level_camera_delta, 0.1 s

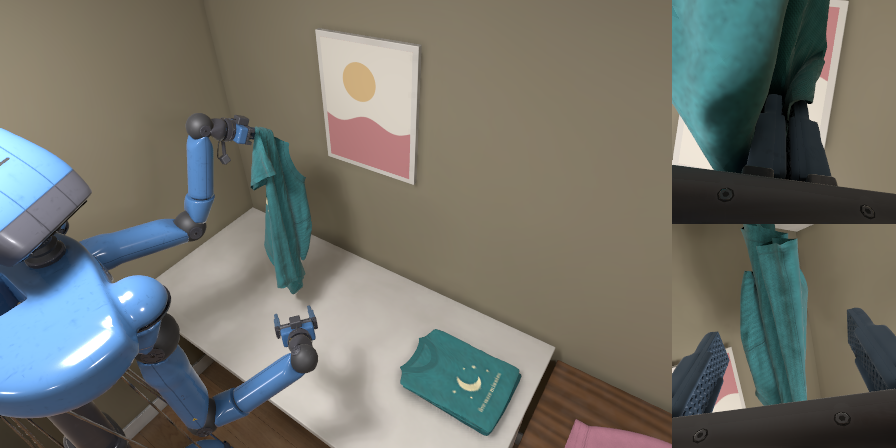R -222 1122 920, -24 31 92, -97 0 -25, 94. L -279 691 1291, 67 48 57, -64 0 77, 7. Base. Camera 2286, -5 64 77, 100 8 0

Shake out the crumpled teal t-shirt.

R500500500 L507512510490500511494 B500500500
